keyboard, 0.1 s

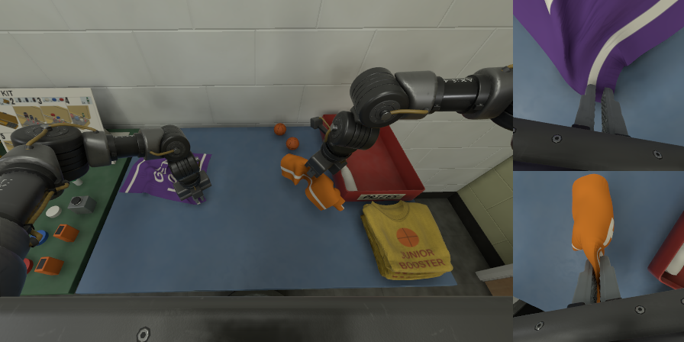R 167 505 359, -16 97 19, 75 -1 66, 6. L -215 696 372, 0 100 1, 84 0 54, 10. Base. Head 0 54. Camera 1509, 0 81 58, 100 0 0

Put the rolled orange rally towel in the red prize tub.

R> d17 r2 w11 e3 L> d6 s3 q1
